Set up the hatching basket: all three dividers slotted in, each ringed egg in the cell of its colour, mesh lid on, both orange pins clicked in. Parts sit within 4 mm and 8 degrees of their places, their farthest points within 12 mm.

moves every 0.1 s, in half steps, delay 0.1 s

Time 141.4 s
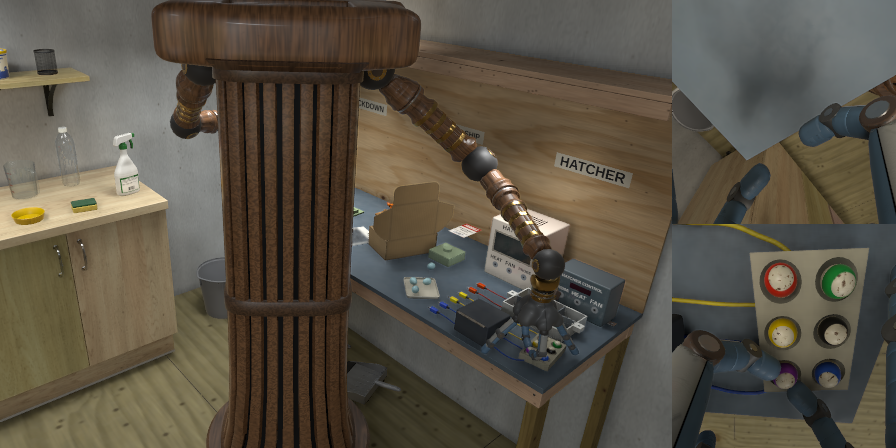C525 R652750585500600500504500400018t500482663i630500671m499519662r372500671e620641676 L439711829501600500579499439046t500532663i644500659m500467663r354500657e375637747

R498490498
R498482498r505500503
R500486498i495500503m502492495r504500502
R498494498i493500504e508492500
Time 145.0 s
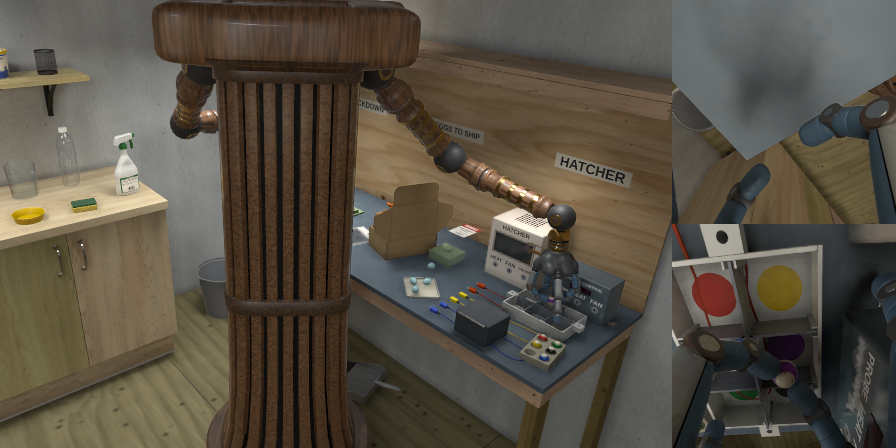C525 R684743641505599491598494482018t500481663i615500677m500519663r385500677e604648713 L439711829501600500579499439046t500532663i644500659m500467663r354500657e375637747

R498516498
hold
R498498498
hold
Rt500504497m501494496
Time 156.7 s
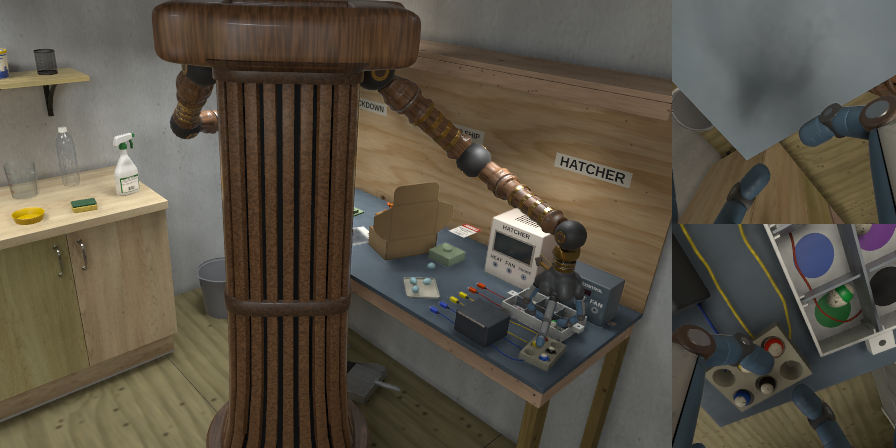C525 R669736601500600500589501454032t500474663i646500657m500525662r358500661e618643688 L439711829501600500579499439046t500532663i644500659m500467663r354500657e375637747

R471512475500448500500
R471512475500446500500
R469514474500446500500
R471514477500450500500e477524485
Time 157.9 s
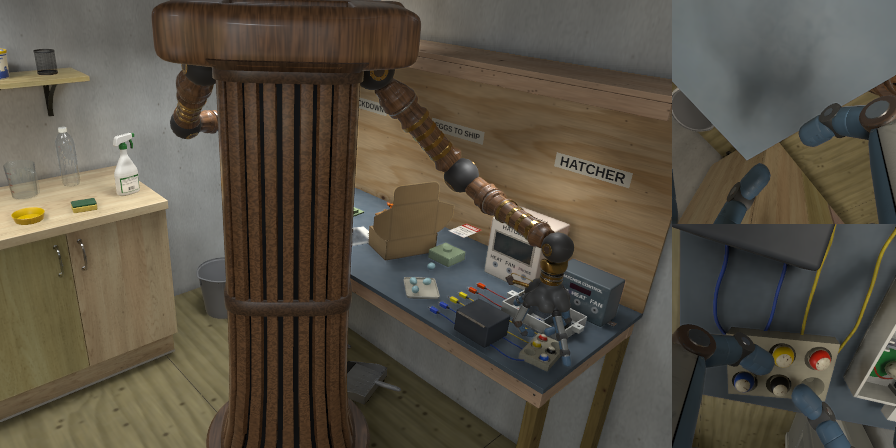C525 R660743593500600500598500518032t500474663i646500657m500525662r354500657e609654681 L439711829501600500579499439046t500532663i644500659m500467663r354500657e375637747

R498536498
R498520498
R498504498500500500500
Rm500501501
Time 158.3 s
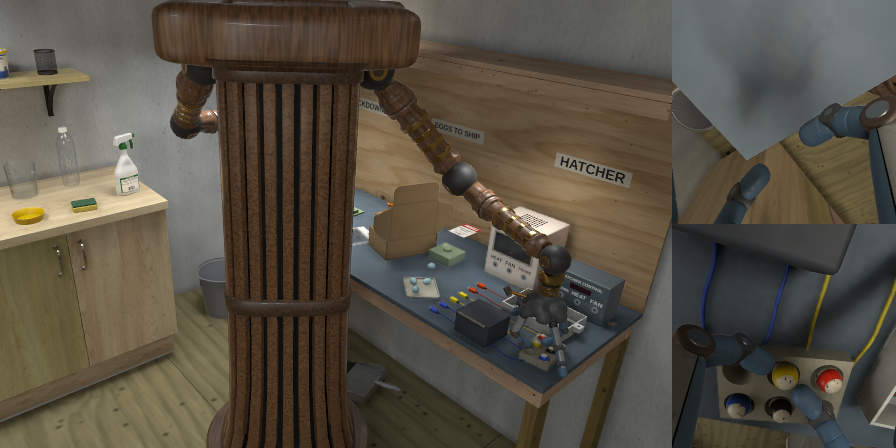C525 R659750593500600500598500518031t500474662i646500657m500525662r354500657e607655679 L439711829501600500579499439046t500532663i644500659m500467663r354500657e375637747

R500500498t500500501
Rt500502501m500498501
Rt500504501m500496501
Rt500505500m500495500
Rt500505500m500495500
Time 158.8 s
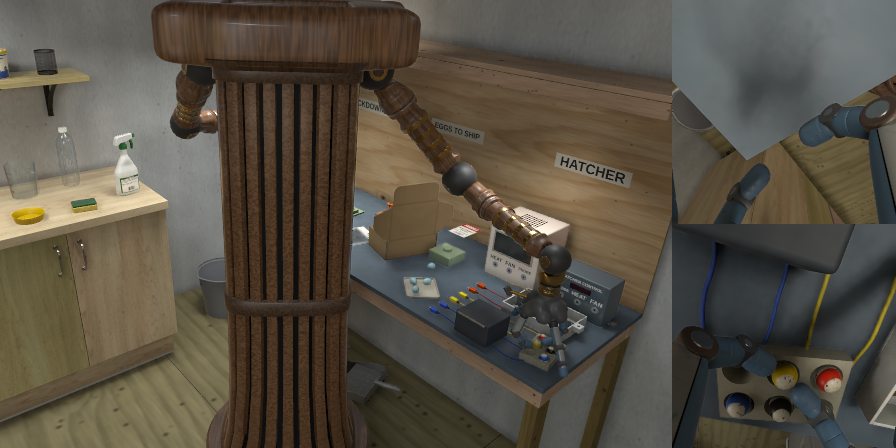C525 R659750593500600500598500518026t500477663i646500657m500522663r354500657e607655679 L439711829501600500579499439046t500532663i644500659m500467663r354500657e375637747

Rt500505500m500495500
Rt500502500m500495500
Rt500501499i499500501m500498498r501500501
Rt500502497i494500505m500495496r506500505
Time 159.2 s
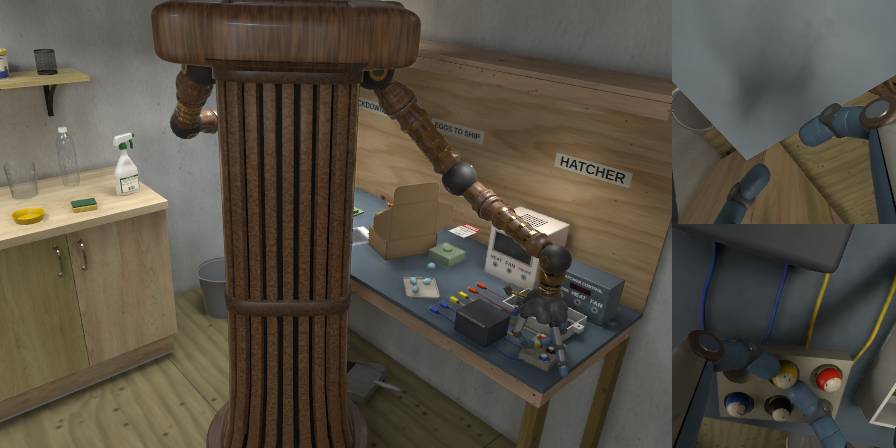C525 R659750593500600500598500518019t500481663i646500657m500519663r354500657e607655679 L439711829501600500579499439046t500532663i644500659m500467663r354500657e375637747

Rt500505496i492500506m500493494r507500506
Rt500504497i492500506m500493495r508500506
Rt500505497i492500506r508500506
Ri492500506r508500506
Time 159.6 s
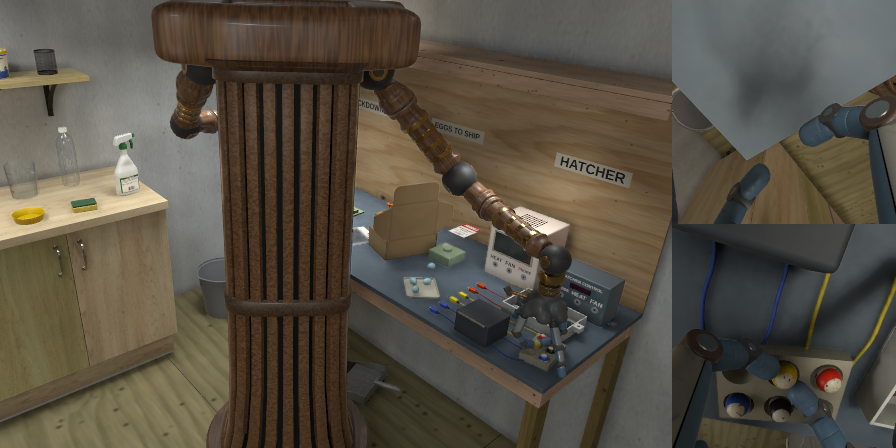C525 R659750593500600500598500518019t500481662i638500664m500519662r362500663e607655679 L439711829501600500579499439046t500532663i644500659m500467663r354500657e375637747

Ri492500505r508500505
R498498498i492500505r508500505
R498480498i492500505r508500505
R498460500i492500505r508500505e509490518
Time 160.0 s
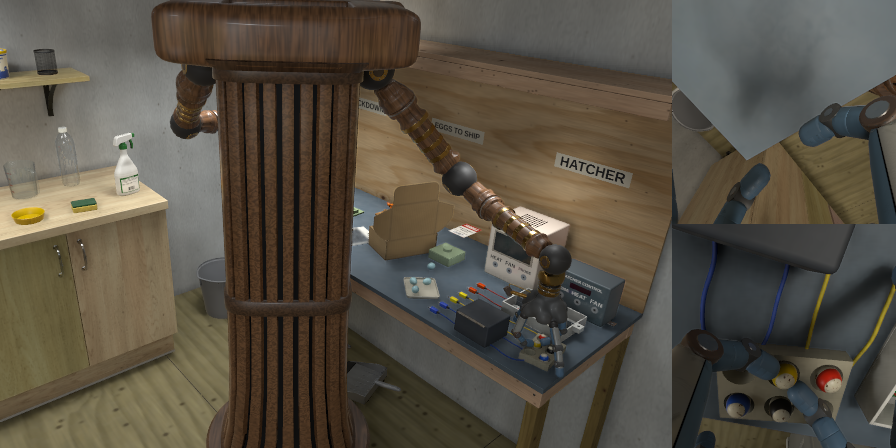C525 R659750593500600500598500518019t500481662i628500670m500519662r371500670e607655679 L439711829501600500579499439046t500532663i644500659m500467663r354500657e375637747

R500446508500498500500i492500504r509500505
R503446522500494500500i491500504r509500504
R504456546500488500500
R507470570502482500500e483506559
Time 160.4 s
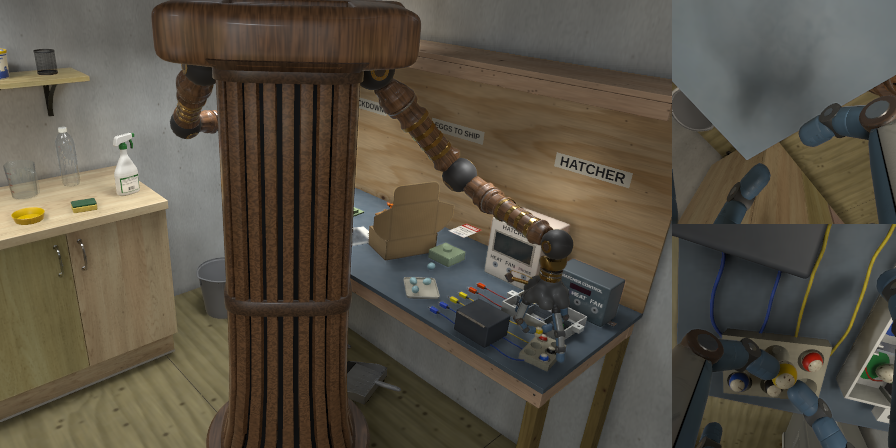C525 R660739597500600500598500521019t500481662i618500676m500519662r382500676e608654684 L439711829501600500579499439046t500532663i644500659m500467663r354500657e375637747

R510484590502478500500e473510567
R513492601500474502500e463512570
R513496605500472502500e457514568
R513500605502470500500e457514562
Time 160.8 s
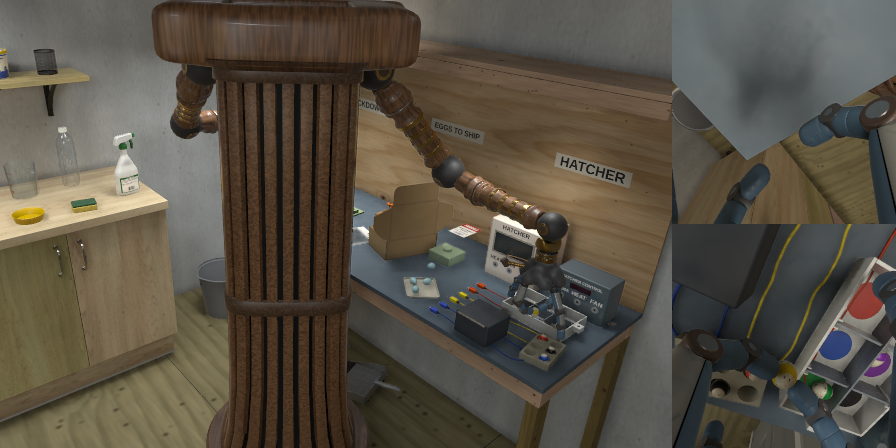C525 R662736617500600499593500538019t500481662i616500677m500519662r384500676e602656698 L439711830500600500579499439046t500532663i644500659m500467663r354500657e375637747

R513502605502470500500e457512556
R517504603502472500500e460508550
R525506595502476500500e472502539
R532506584502480502500e486496531
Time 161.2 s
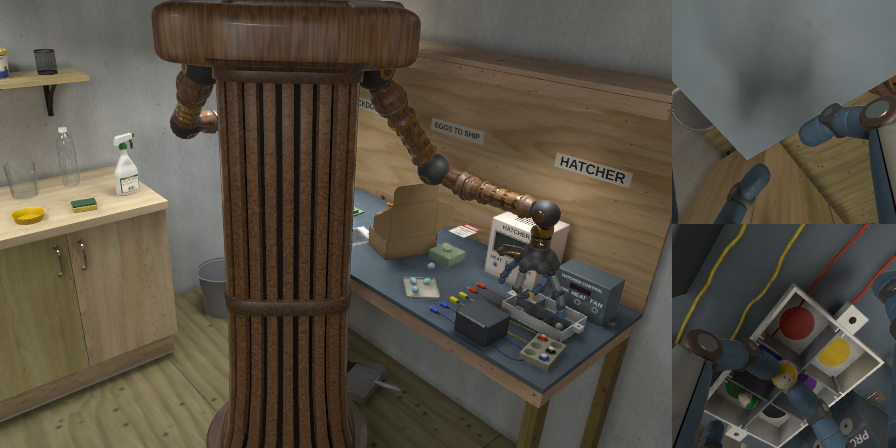C525 R666736640501600500582500557019t500481662i616500677m500519662r384500676e592659711 L439711829501600500579499439046t500532663i644500659m500467663r354500657e375637747

R535504566502486500500e499490520
R532506544e507488514
R519502521500498500500
R506498506
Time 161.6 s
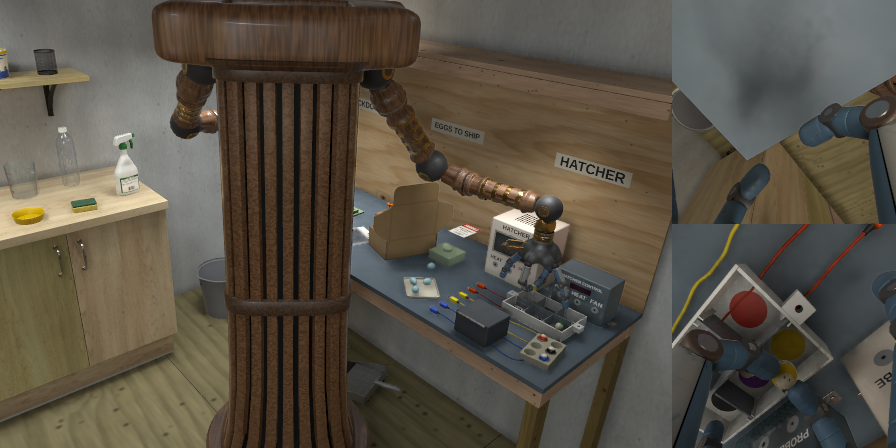C525 R673738654500600500577500564019t500481662i616500677m500519662r384500676e591658716 L439711829501600500579499439046t500532663i644500659m500467663r354500657e375637747

hold
hold
R496518496
R498536496
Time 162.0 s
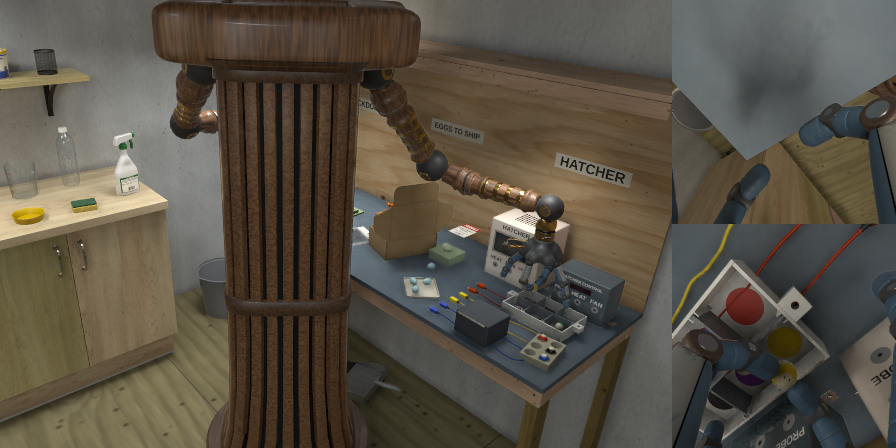C525 R674738654500600500577500564019t500481662i616500677m500519662r384500676e591657716 L439711829501600500579499439046t500532663i644500659m500467663r354500657e375637747

R498540496
R498530498502500498500
R498516498
R498504498500500500500
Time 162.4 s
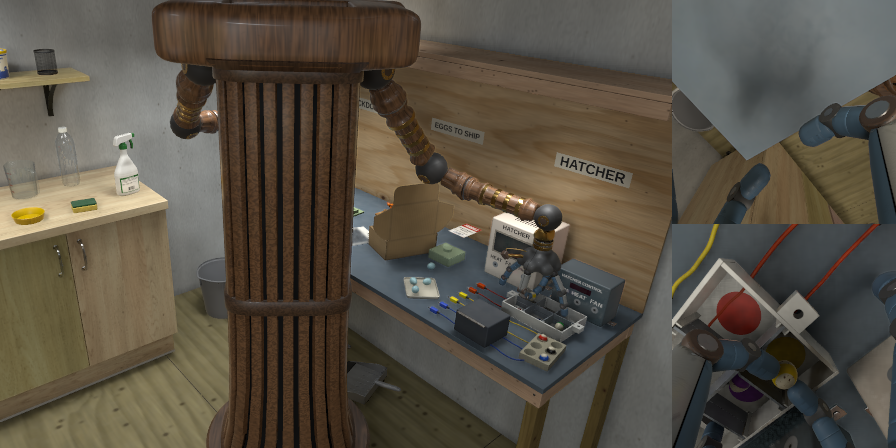C525 R673746654500600500577499564019t500481662i616500677m500519662r384500676e590659713 L439711829501600500579499439046t500532663i644500659m500467663r354500657e375637747

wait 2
Rt500504498m500495497
Rt500501499m500498499
Rt500499500m500501500
Rt500498500
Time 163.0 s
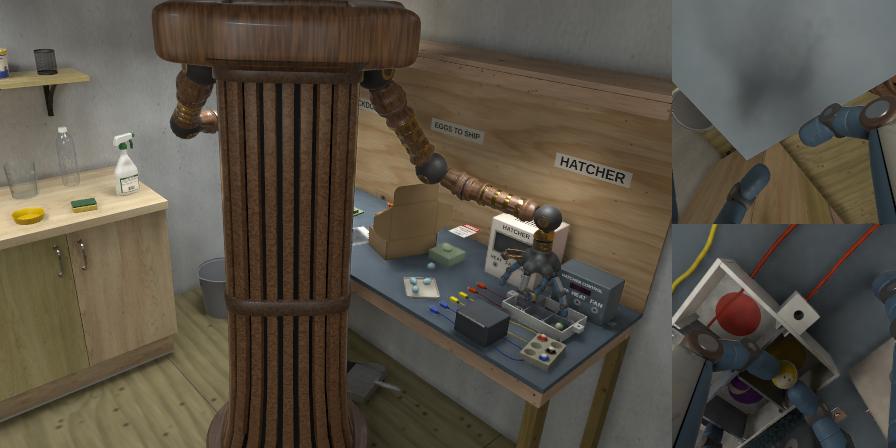C525 R674746654500600500577500564019t500481663i616500677m500519662r384500676e590659713 L439711829501600500579499439046t500532663i644500659m500467663r354500657e375637747

Rt500498500m500502500
hold
Ri510500495r490500495
Ri520500489m500501500r481500489
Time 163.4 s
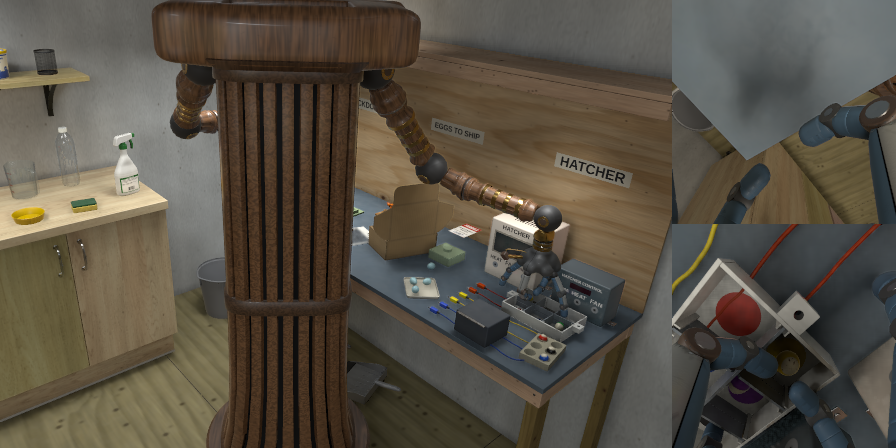C525 R673746654500600500577500564023t500478663i616500676m500521662r384500676e590659713 L439711829501600500579499439046t500532663i644500659m500467663r354500657e375637747

Rr482500490
Ri515500490r486500491
Ri512500491r489500492
Ri510500493r491500493
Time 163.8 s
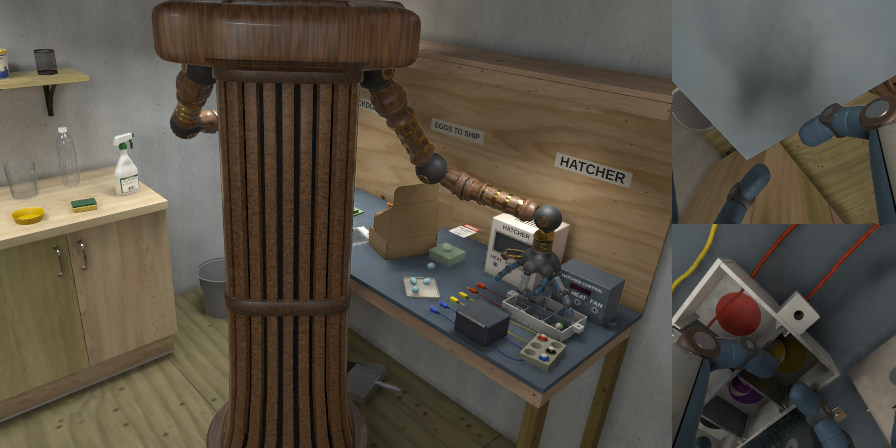C525 R673746654500600500577500564024t500478663i637500664m500522662r363500665e590659713 L439711829501600500579499439046t500532663i644500659m500467663r354500657e375637747

Ri506500495r493500494
hold
Ri501500499
R498490498t500496500i501500499m500504500
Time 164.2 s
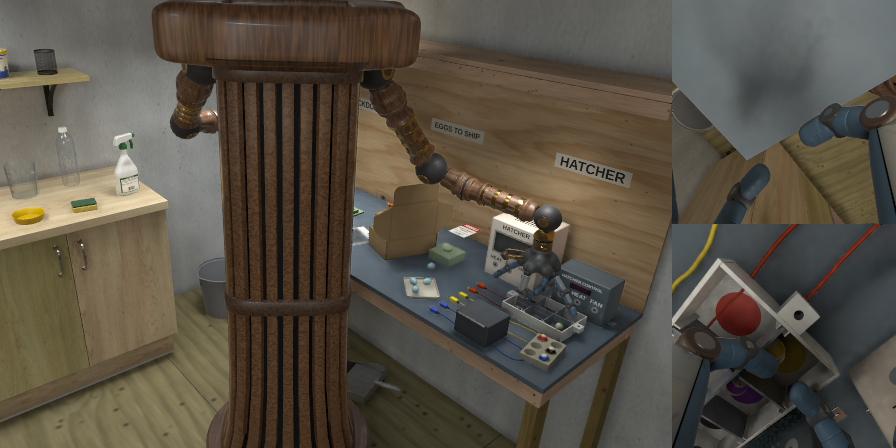C525 R673746654500600500577500564024t500478663i645500658m500522662r355500658e590659713 L439711829501600500579499439046t500532663i644500659m500467663r354500657e375637747

R496466496
R490452491e501492516
R479458477
R468476456500502500500
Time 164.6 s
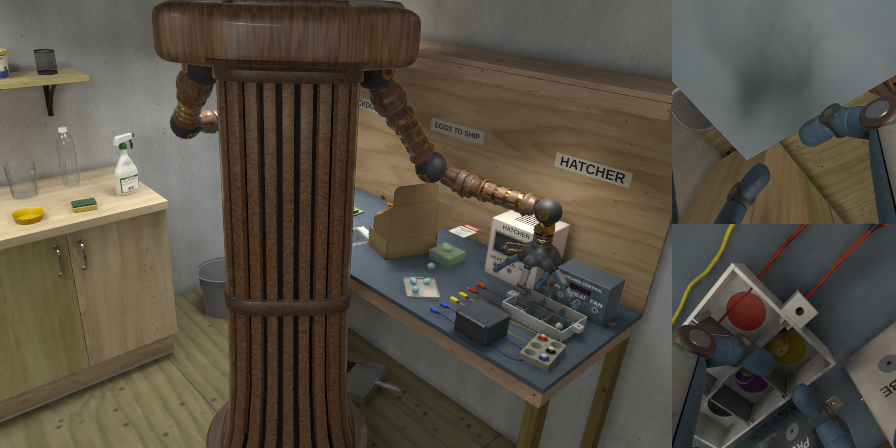C525 R672740653500600500577500564031t500474663i645500658m500525662r354500657e590658715 L439711829501600500579499439046t500532663i644500659m500467663r354500657e375637747

R458490428500506500500
R457500404500512500500e510508465
R469504393502518500500e530500454
R485504391502522500500e543492446
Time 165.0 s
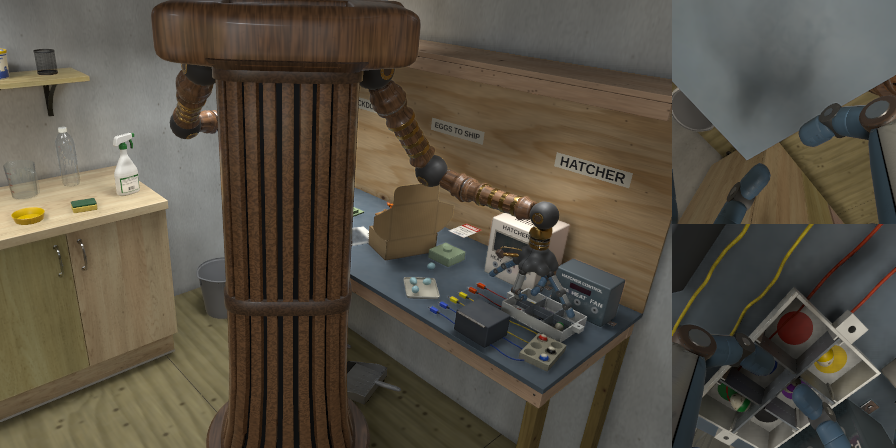C525 R664738636501600500581500559032t500474663i646500658m500525663r354500657e590660710 L439711829501600500579499439046t500532663i644500659m500467663r354500657e375637747

R496502388500524500500e551484437
R504502388498526500500e555478433
R506504388498528500500e554476427
R511504391498528500500e550474423
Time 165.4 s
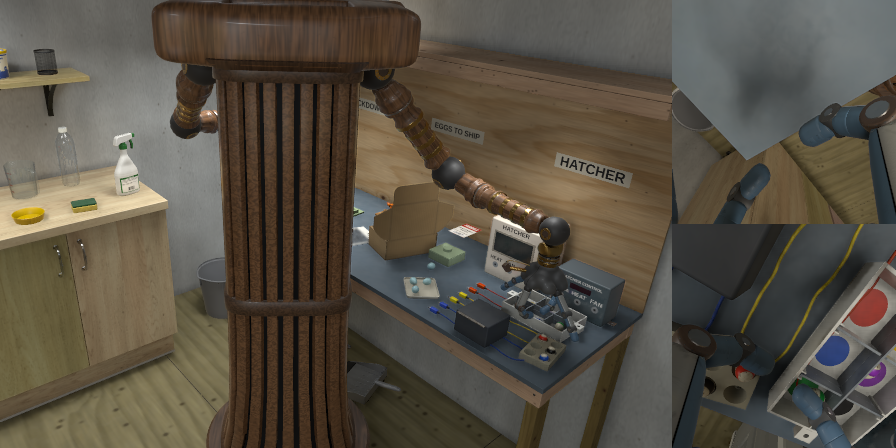C525 R664739612500600501590500543032t500474663i645500658m500525663r354500657e601657696 L439711829501600500579499439046t500532663i644500659m500467663r354500657e375637747

R511504397498526500500e544472422
R509504407498524498500e534474428
R506504426498518498500e525480441
R505504448498512498500
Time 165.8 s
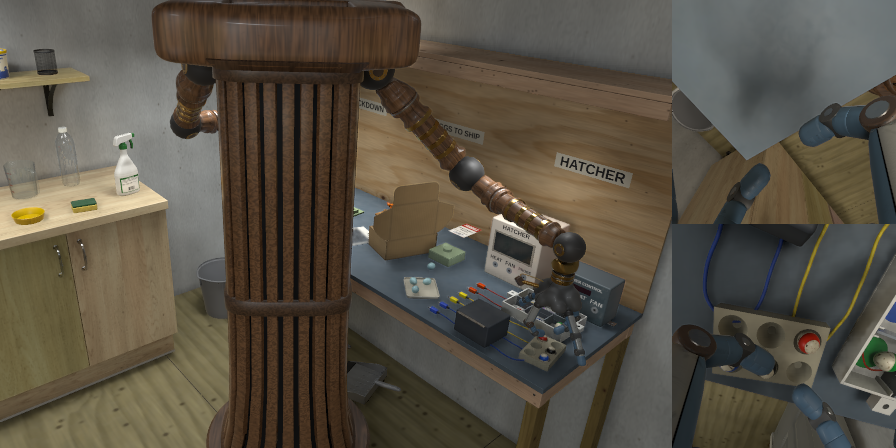C525 R666740591500600501597500525032t500474663i645500658m500525663r354500657e612651678 L439711829501600500579499439046t500532663i644500659m500467663r354500657e375637747

R503500476
R500498494498502500500
hold
hold
